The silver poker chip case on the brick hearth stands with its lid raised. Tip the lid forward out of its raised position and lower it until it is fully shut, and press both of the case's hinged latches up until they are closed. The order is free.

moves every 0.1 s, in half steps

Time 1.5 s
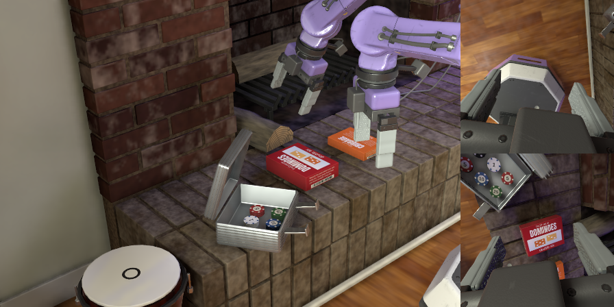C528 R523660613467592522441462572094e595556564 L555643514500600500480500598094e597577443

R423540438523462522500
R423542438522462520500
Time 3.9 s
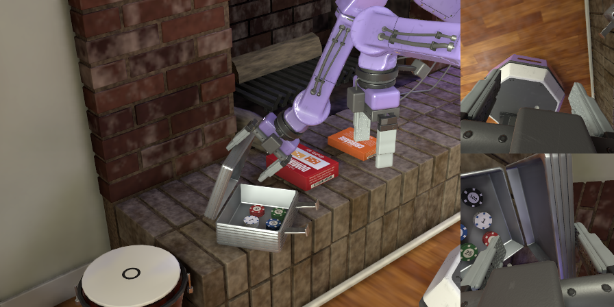C528 R499689592432570521433429522094e571575574 L555643514500600500480500598094e597577443

R589544472
R584550475
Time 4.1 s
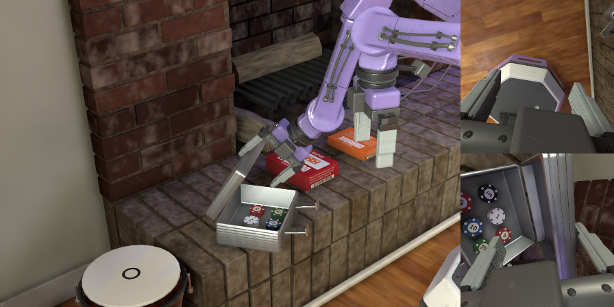C528 R506693589432570521433429522094e571575573 L555643514500600500480500598094e597577443

R578554478e489524483
R570556479e484532486
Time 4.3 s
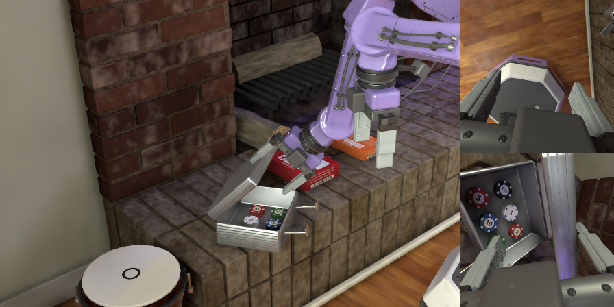C528 R512697588432571521433429521094e571576571 L555643514500600500480500598094e597577443

R564560480
R556564482
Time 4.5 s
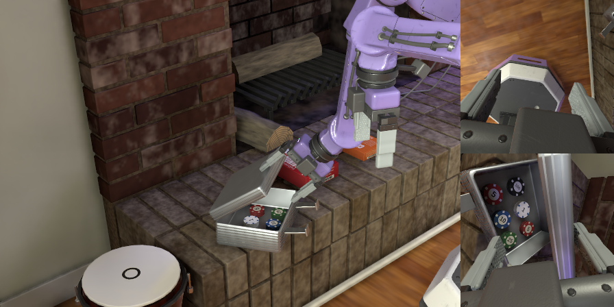C528 R517702586433571521433429522094e569579570 L555643514500600500480500598094e597577443

R550566483
R540566486
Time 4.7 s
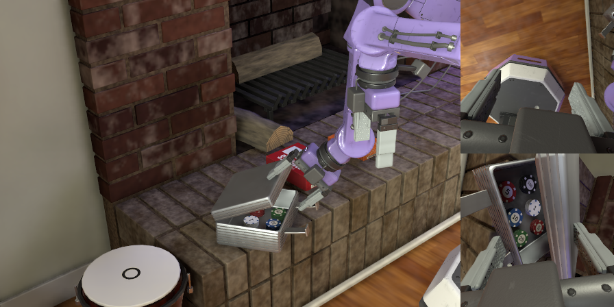C528 R521707585433571521433429521094e568583568 L555643514500600500480500598094e597577443

R533564490500500500500
R523554493
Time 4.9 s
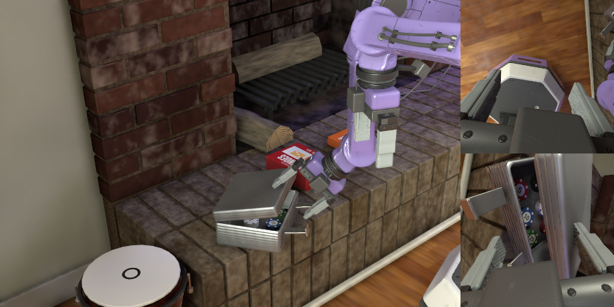C528 R523712584433571522433429522094e566588566 L555643514500600500480500598094e597577443

R518544495
R512532496
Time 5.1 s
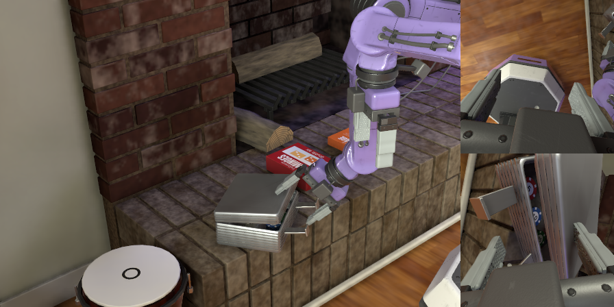C528 R524715583433571522433429521094e565592565 L555643514500600500480500598094e597577443

R506522499
R502514499
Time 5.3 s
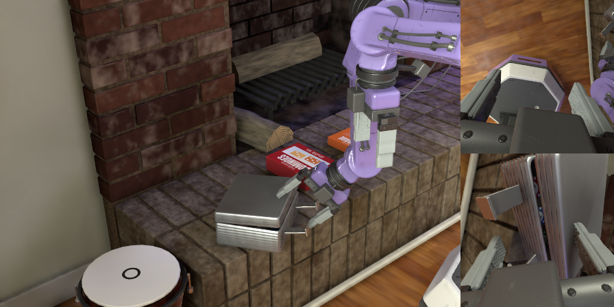C528 R525717583432571522433429521094e564594564 L555643514500600500480500598094e597577443

R502508499
R502506499
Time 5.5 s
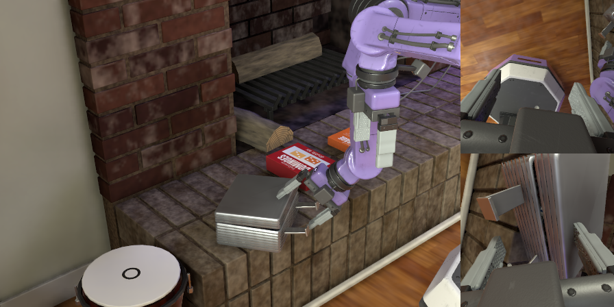C528 R525718583432571522433429521094e564595564 L555643514500600500480500598094e597577443

hold
R500504500
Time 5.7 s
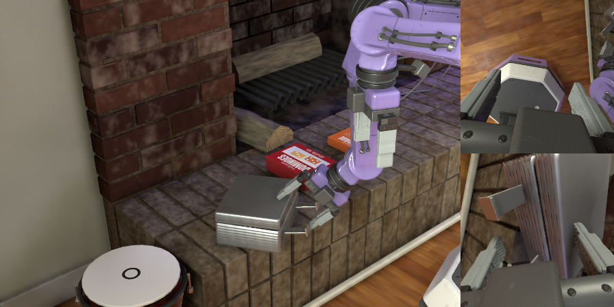C528 R525718583433571522433429521094e564596564 L555643514500600500480500598094e597577443

R500504500
hold
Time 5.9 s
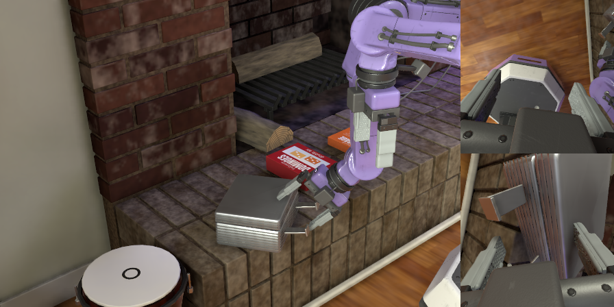C528 R525718583433571522433429521094e564596564 L555643514500600500480500598094e597577443

hold
hold
R513494520502500504500e497502508
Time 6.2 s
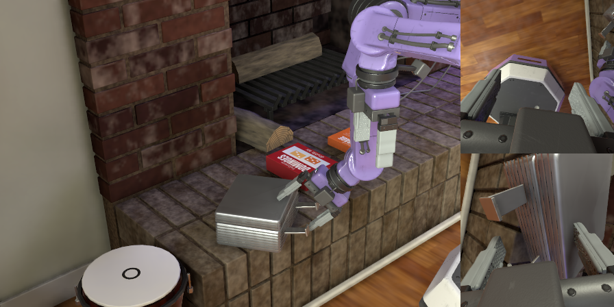C528 R525719583433571522433429521094e564596564 L555643514500600500480500598094e597577443

R526490541502500508500
R534490566503500510500
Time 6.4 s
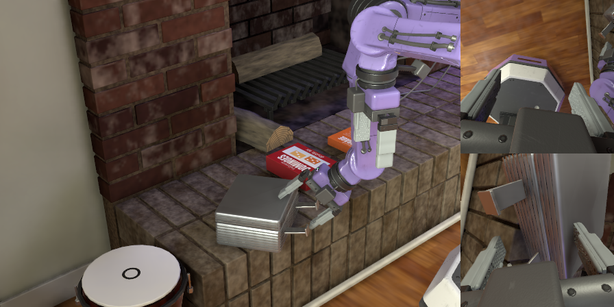C528 R527718586432570522434428521094e564596565 L555643514500600500480500598094e597577443

R532492576500500504500
R518490561496500488500
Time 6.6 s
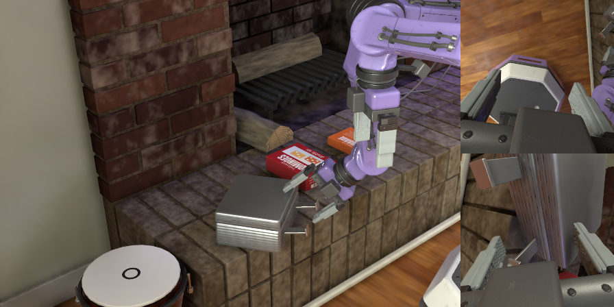C528 R529717591430568522436426521094e563597566 L555643514500600500480500598094e597578443

R504484538492500472500
R489474517490502463500
